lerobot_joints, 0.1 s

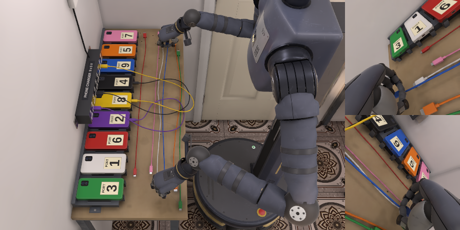R joints -14 20 7 118 9 -68 -3, 427 -360 45, 2 -25 -97, 100 4 1, 0, tips 17 40 107, 19 53 108, 7 45 62, -10 43 56, -22 42 51. L joints -14 52 -16 121 9 -64 51, 407 346 44, 0 11 -99, -98 -18 -2, 0, tips 18 -41 106, 19 -53 107, 6 -45 63, -10 -43 56, -22 -42 51. Torso joints 820. Base. Camera 368 805 1144, 2 -58 -82, -100 -3 0
{"right_j1.pos": -13.8, "right_j2.pos": 19.7, "right_j3.pos": 7.4, "right_j4.pos": 118.1, "right_j5.pos": 8.6, "right_j6.pos": -67.5, "right_j7.pos": -3.0, "right_grip.pos": 0, "right_thumb_x.pos": 17.3, "right_thumb_y.pos": 40.3, "right_thumb_z.pos": 106.9, "right_index_x.pos": 18.9, "right_index_y.pos": 53.0, "right_index_z.pos": 108.0, "right_middle_x.pos": 6.8, "right_middle_y.pos": 44.7, "right_middle_z.pos": 62.0, "right_ring_x.pos": -9.9, "right_ring_y.pos": 42.7, "right_ring_z.pos": 55.6, "right_little_x.pos": -21.8, "right_little_y.pos": 42.0, "right_little_z.pos": 50.9, "left_j1.pos": -14.3, "left_j2.pos": 51.5, "left_j3.pos": -15.7, "left_j4.pos": 121.2, "left_j5.pos": 8.8, "left_j6.pos": -63.9, "left_j7.pos": 50.6, "left_grip.pos": 0, "left_thumb_x.pos": 18.3, "left_thumb_y.pos": -41.0, "left_thumb_z.pos": 106.1, "left_index_x.pos": 19.1, "left_index_y.pos": -53.2, "left_index_z.pos": 107.3, "left_middle_x.pos": 6.3, "left_middle_y.pos": -44.7, "left_middle_z.pos": 62.9, "left_ring_x.pos": -10.4, "left_ring_y.pos": -43.0, "left_ring_z.pos": 55.8, "left_little_x.pos": -22.1, "left_little_y.pos": -42.0, "left_little_z.pos": 50.9, "t1.pos": 820.3, "forward.pos": 0.0, "left.pos": 0.0, "turn_left.pos": 0.0}

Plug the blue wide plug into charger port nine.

{"right_j1.pos": -24.2, "right_j2.pos": 19.6, "right_j3.pos": 11.2, "right_j4.pos": 125.4, "right_j5.pos": 10.0, "right_j6.pos": -65.2, "right_j7.pos": -2.8, "right_grip.pos": 0, "right_thumb_x.pos": 19.8, "right_thumb_y.pos": 56.3, "right_thumb_z.pos": 95.9, "right_index_x.pos": 22.4, "right_index_y.pos": 38.5, "right_index_z.pos": 98.0, "right_middle_x.pos": 6.8, "right_middle_y.pos": 44.4, "right_middle_z.pos": 62.7, "right_ring_x.pos": -10.0, "right_ring_y.pos": 43.0, "right_ring_z.pos": 55.5, "right_little_x.pos": -21.3, "right_little_y.pos": 41.8, "right_little_z.pos": 51.1, "left_j1.pos": -27.2, "left_j2.pos": 54.8, "left_j3.pos": -11.3, "left_j4.pos": 128.6, "left_j5.pos": 4.0, "left_j6.pos": -62.6, "left_j7.pos": 56.5, "left_grip.pos": 0, "left_thumb_x.pos": 21.2, "left_thumb_y.pos": -61.1, "left_thumb_z.pos": 91.5, "left_index_x.pos": 23.5, "left_index_y.pos": -34.6, "left_index_z.pos": 93.5, "left_middle_x.pos": 6.3, "left_middle_y.pos": -44.0, "left_middle_z.pos": 63.5, "left_ring_x.pos": -10.6, "left_ring_y.pos": -43.3, "left_ring_z.pos": 55.6, "left_little_x.pos": -21.5, "left_little_y.pos": -41.4, "left_little_z.pos": 51.0, "t1.pos": 819.5, "forward.pos": 0.2, "left.pos": 0.0, "turn_left.pos": 0.0}
